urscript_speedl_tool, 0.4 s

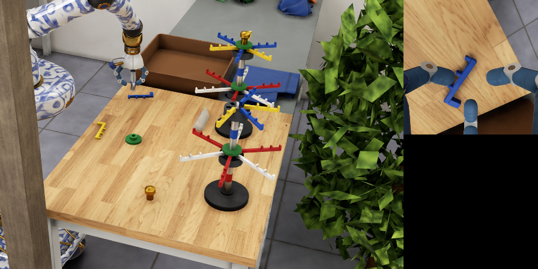R -196 1086 1969, 0 100 -2, -19 1 98, 42, tips 0 -29 133, 25 14 133, -25 14 132. Base. Camera 1132, 4 55 84, 100 -7 0

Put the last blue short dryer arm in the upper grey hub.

speedl(in_tool([-0.007, 0.006, 0.080, -0.01, -0.01, 0.03]), a=5)
rq_move(210)
set_thumb([0.000, 0.011, -0.005])
set_index([-0.008, -0.004, -0.006])
set_middle([0.008, -0.004, -0.006])
set_base([0.000, 0.000, 0.000])
